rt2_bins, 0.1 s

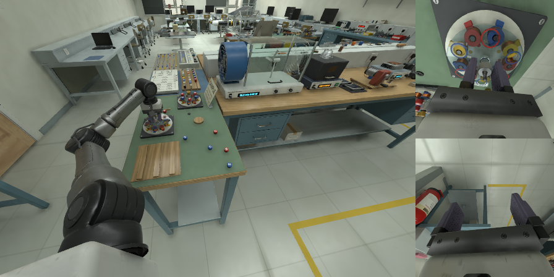R 363 -514 236, 0 0 -100, 0 100 0, 94. L 145 757 55, 0 0 -100, -98 22 0, 32. Base. Head 69 45. Camera 189 76 511, 25 67 -70, 93 -36 0

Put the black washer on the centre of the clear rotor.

0 128 128 128 128 128 128 0 128 128 131 128 128 128 153 128 128 128 128 128
